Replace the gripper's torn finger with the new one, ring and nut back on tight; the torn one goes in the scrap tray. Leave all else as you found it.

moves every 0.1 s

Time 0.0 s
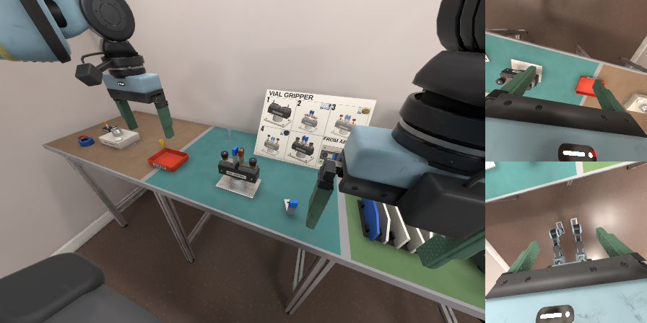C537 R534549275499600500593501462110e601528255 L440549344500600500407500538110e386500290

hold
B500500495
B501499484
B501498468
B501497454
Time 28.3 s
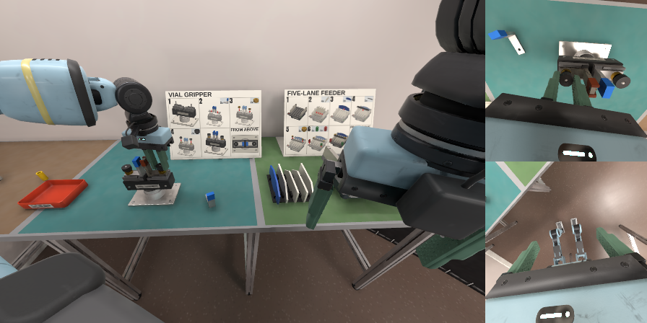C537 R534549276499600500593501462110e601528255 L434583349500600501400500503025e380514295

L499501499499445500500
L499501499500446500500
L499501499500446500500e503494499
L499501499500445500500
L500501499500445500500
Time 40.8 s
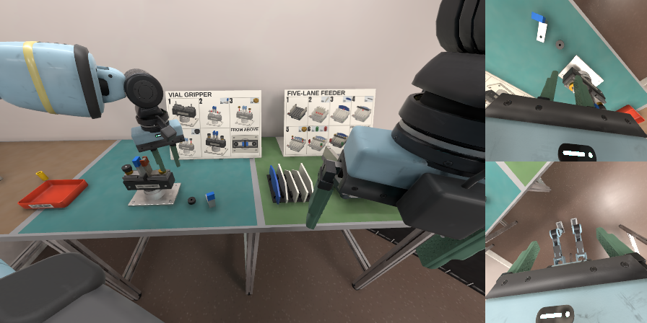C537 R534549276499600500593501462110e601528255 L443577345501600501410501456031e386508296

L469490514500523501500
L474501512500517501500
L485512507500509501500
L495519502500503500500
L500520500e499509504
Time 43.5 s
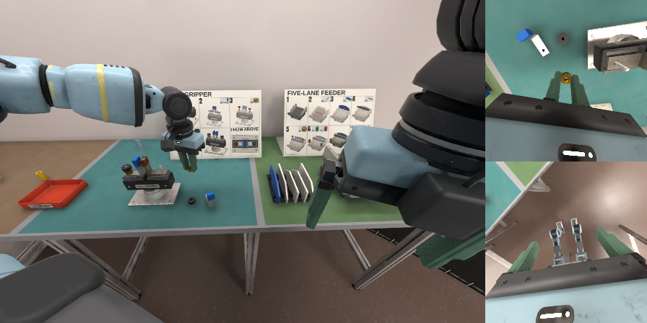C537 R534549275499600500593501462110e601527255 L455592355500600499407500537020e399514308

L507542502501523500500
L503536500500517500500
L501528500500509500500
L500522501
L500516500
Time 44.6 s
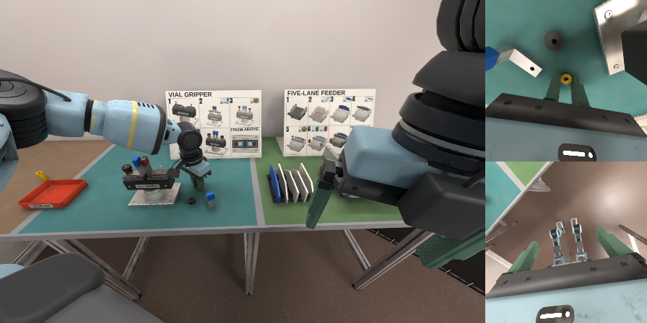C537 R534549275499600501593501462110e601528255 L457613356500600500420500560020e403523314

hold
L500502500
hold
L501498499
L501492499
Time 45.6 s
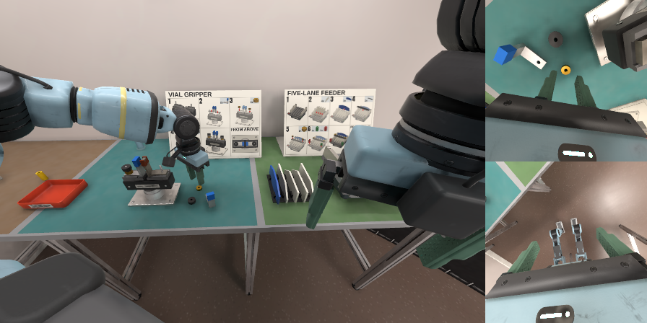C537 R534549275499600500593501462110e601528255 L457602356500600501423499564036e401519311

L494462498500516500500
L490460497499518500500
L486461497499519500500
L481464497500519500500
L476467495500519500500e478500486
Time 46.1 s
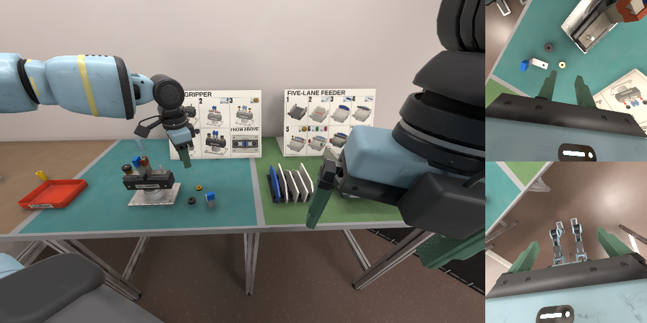C537 R534549275499600500593501462110e601528255 L451581354500600501449500586036e393514304

L472471494500519500500
L468476493500519500500
L464482492500519500500
L462488492500519501500
L464496493499517501500
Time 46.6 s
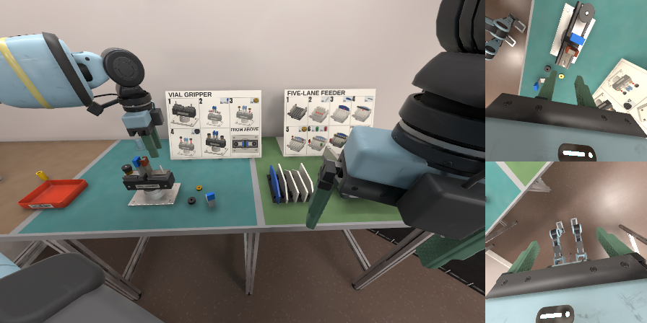C537 R534549276499600500593501462110e601528255 L432569350501600501483499599036e378518295

L471505494499513500500
L481513496500508500500
L492519499
L499520500500501501500
L500516500
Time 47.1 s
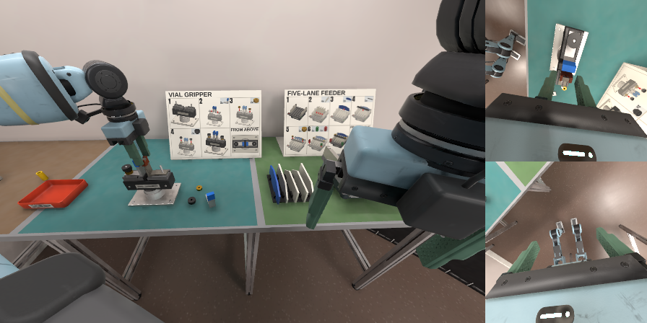C537 R534549275499600500593501462110e601528255 L424576349500600500497500600036e372524292

L500511500
L500506500
hold
L500501500
L500500500500500500464
hold
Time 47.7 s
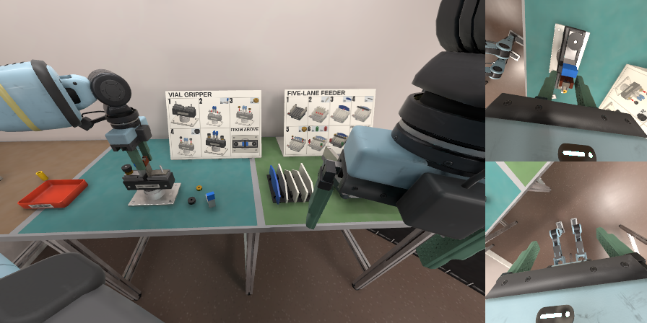C537 R534549276499600500593501462110e601528255 L424579349500600500497500600036e372525292

hold
hold
hold
hold
hold
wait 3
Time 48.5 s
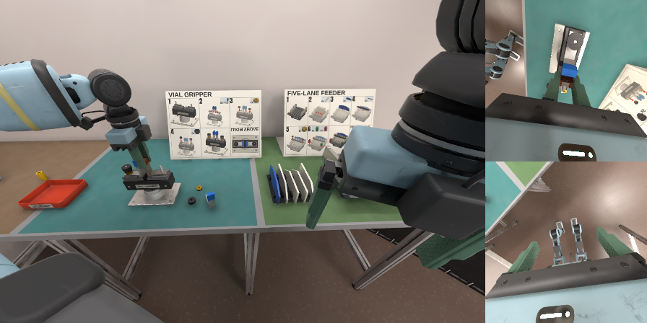C537 R534549275499600500593501462110e601528255 L424579349500600500497500600022e372525292

L500494500
L500486500
L500477500
L500471500
L500467500
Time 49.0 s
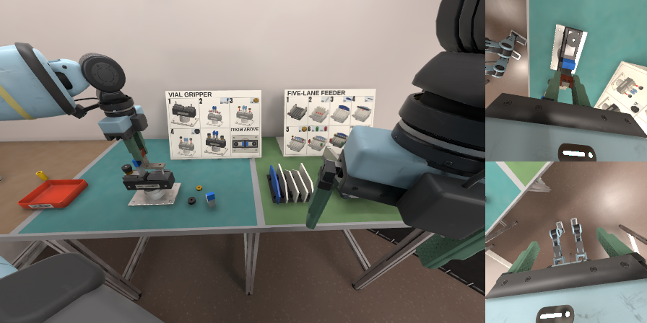C537 R534549275499600500593501462110e601528255 L424570349500600500497500600022e373522291

L499466502e505491501
L494477512500504500500e507493504
L488492522500508500500
L488500522500509500500
L491502516500509500500
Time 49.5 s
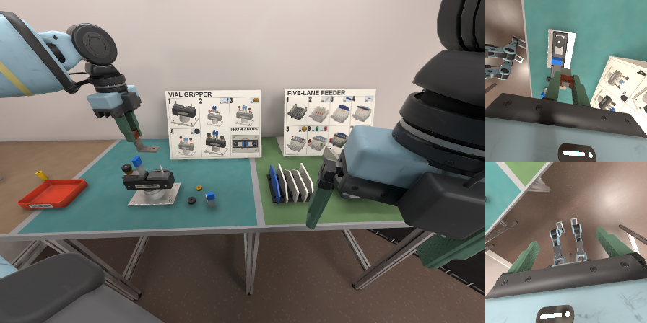C537 R534549275499600500593501462110e601527255 L420560356500600500507500600022e376518293

L495501508
hold
hold
L500500500500501500500
hold
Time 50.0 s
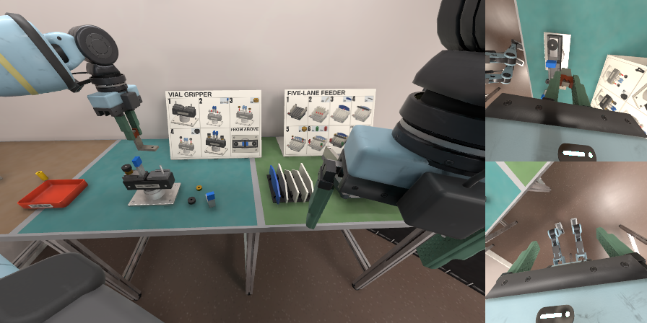C537 R534549275499600500593501462110e601527255 L418560358500600500512500599022e377518294

L500500500500500500500
B500500501
B499504510
B497511526
B494517543
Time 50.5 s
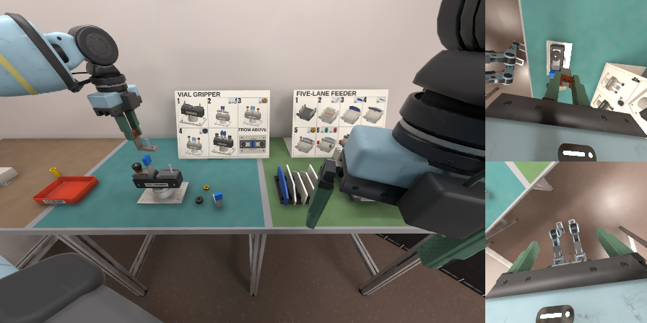C537 R533549276499600500593501462110e602527253 L418560358500600500512500599022e379518296

B492522556
B491524562
B492524561
L501499500 B493521553
B495516540
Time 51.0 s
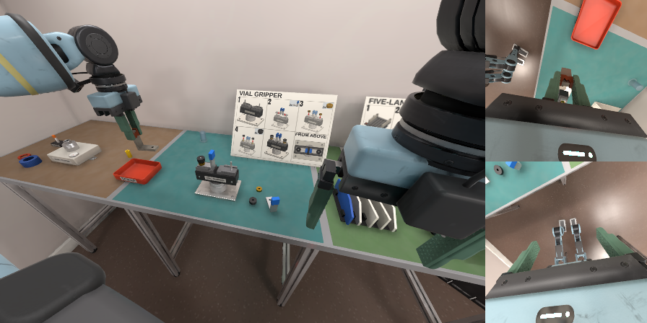C537 R534549275499600500593501462110e603527253 L418560358501600500512500599022e380518296

B497509523
hold
hold
hold
hold
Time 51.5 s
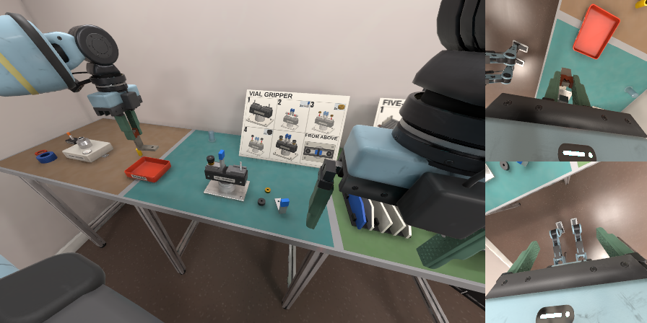C537 R533549275499600500593501462110e601527255 L418560358500600500512500599022e377518294

hold
hold
hold
L495503506500502500500
L488508514500505500500
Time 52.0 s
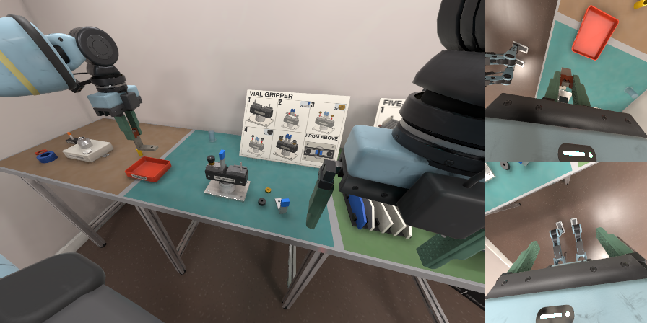C537 R534549275499600501593501462110e601528255 L417561360500600500514500599022e377518295

L480515524500507500500
L473520532500509500500
L470525536501510500500
L470529536501510500500
L473535532501510500500
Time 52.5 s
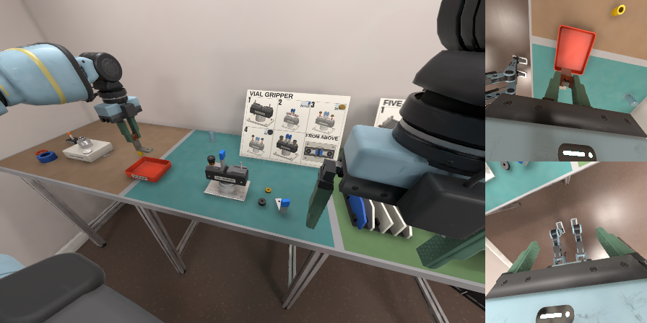C537 R534549275499600501593501462110e601527255 L402574378501600499531501595022e384522302

L478539526501510500500
L486536517501508500500
L494528508501506500500
L499517503
L500509500
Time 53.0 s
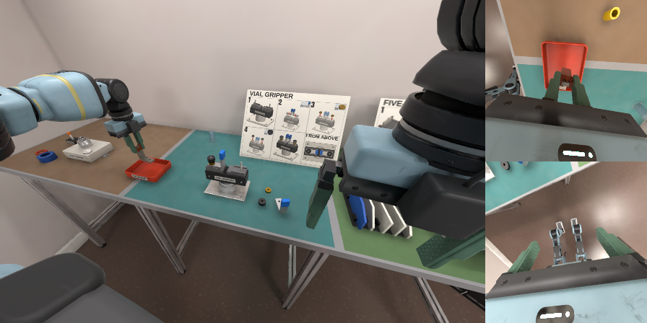C537 R534549275499600500593501462110e601527255 L397589384500600500542500591022e388529307

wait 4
L500500500
hold
hold
L498509500
L496519499
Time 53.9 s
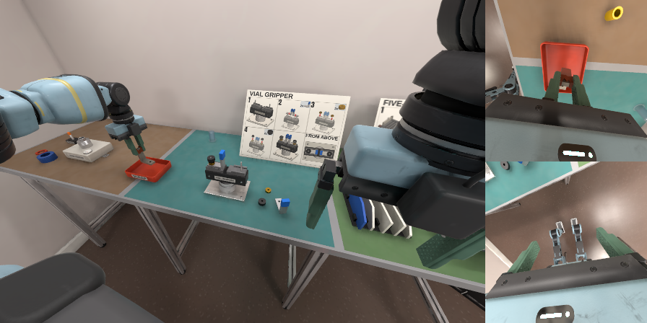C537 R534549275499600500593501462110e601527255 L396593384500600500542500591022e388530308

L496523499
L499521500
L500517500
L500512500
L500507500
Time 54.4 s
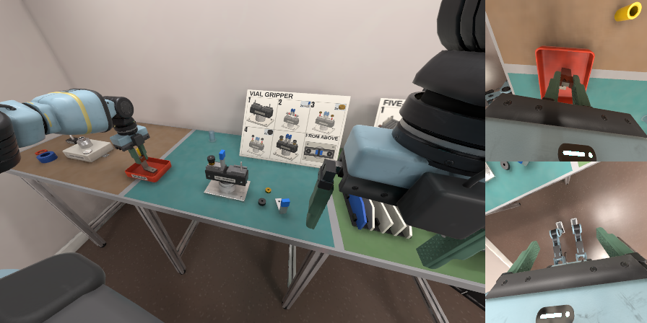C537 R534549275499600500593501462110e601527255 L395602383500600500542500591022e387534308

L500504500
L500502500
L500502500
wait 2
L500502500500501500516
hold
L500502500500500500500
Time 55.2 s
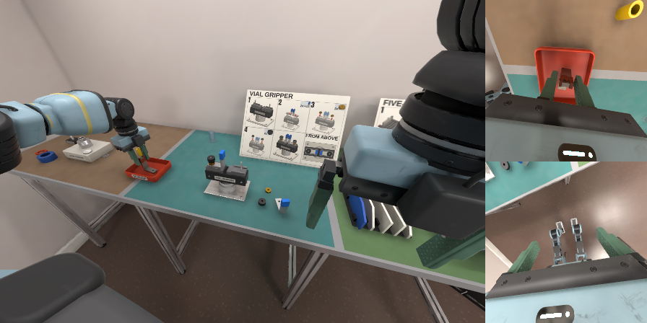C537 R534549275499600500593501462110e601528255 L395603384500600500542500591038e387534308

hold
L500496500
L500489500
L500481500
L500474500
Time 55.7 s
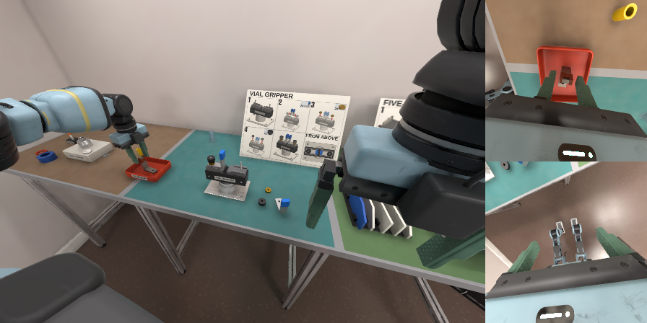C537 R534549275499600500593501462110e601527255 L395599383500600500542500591038e387532308

L505472496500502500500
L512475489500504500500
L520482481500507500500
L530490473500510500500
L535496469500512500500
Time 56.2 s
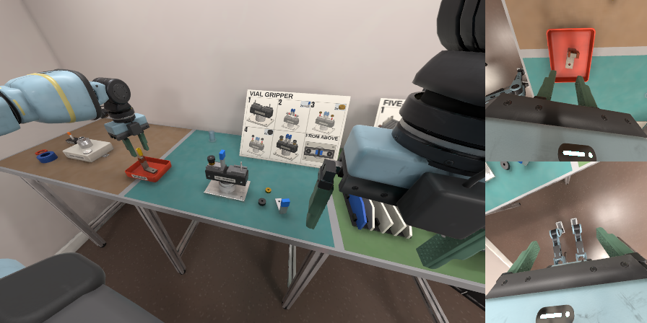C537 R534549275499600500593501462110e601528255 L404587376500600500551499586038e382527302

L536500468499512500500
L537503468499512500500
L537504467499512500500
L536505467500512500500e496502497
L536506468500512500500e498502499
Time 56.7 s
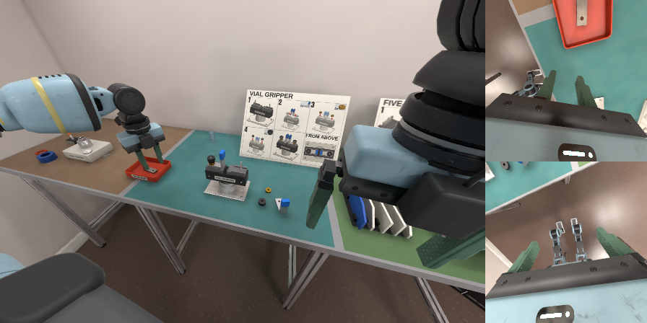C537 R534549275499600500593501462110e601528255 L424588358500600501570500572038e377526297

L535506469499512500500e502500502
L534506471499512500500
L528505475499511499500
L519503483499509499500
L511502491500505500500
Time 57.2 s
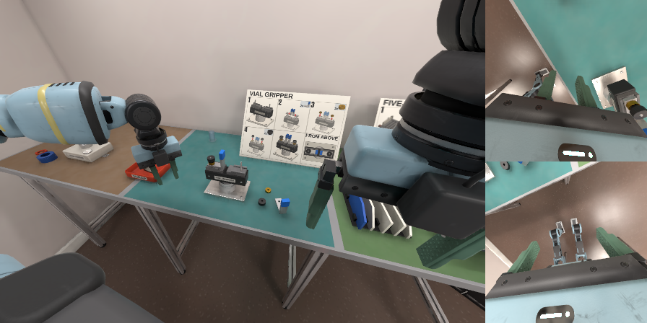C537 R534549275499600500593501462110e601527255 L440591343500600500583500555038e378525299

L504501497500502500500
hold
hold
L500500500
B500498496
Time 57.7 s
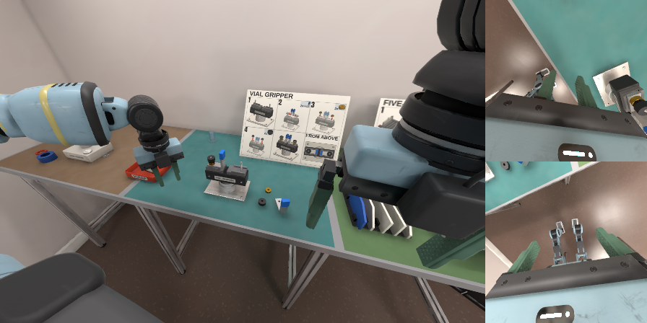C537 R534549275499600500593501462110e601527255 L441591342500600500584500554038e379525299

B498494485
B496487470
B494481455
B493476444
B492472436
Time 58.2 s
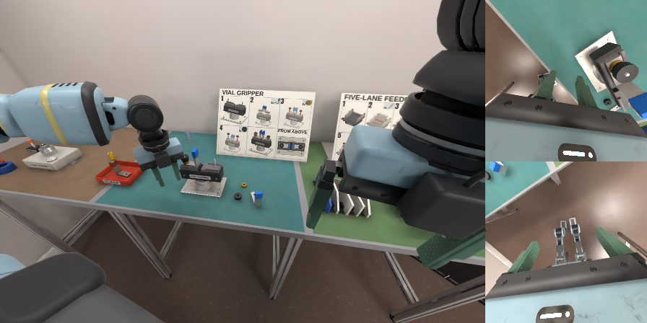C537 R534549275499600500593501462110e604527251 L442591342500600500584500554038e383525301

B491471432
B491471432
B491473436
B493476444
B494481455
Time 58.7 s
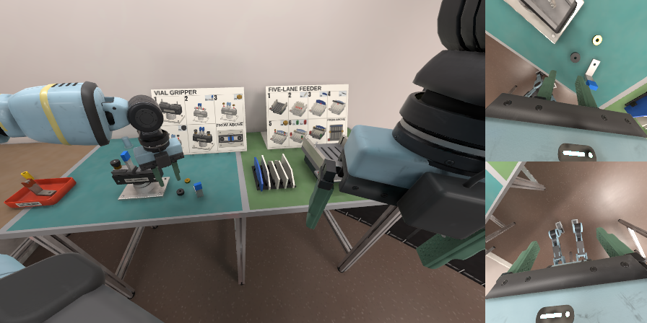C537 R533549276499600501593501462110e601528255 L441591342499600500584500554038e379525299

B496487468
B498494484
hold
hold
hold
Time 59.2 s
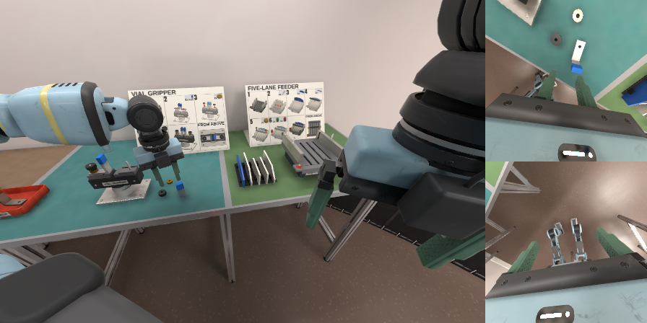C537 R533549275499600501593501462110e601528255 L441591342500600500584500554038e379525299

hold
hold
L502499503500501500500
L505499507
L507500510500501500500
